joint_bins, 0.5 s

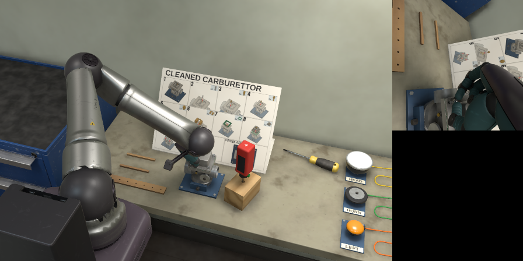R joints -27 76 -63 117 -54 -83 24, 493 -83 114, 25 -17 -95, 62 78 2, 0, tips 17 35 106, 19 54 107, 7 44 64, -10 42 58, -22 41 52. Torso joints 809. Base. Camera -445 -399 1097, 72 23 -65, 30 -95 0

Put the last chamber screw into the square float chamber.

128 129 130 128 130 128 127 0 129 129 128 128 128 128 128 128 128 128 128 128 128 128 128 128 128 128 128
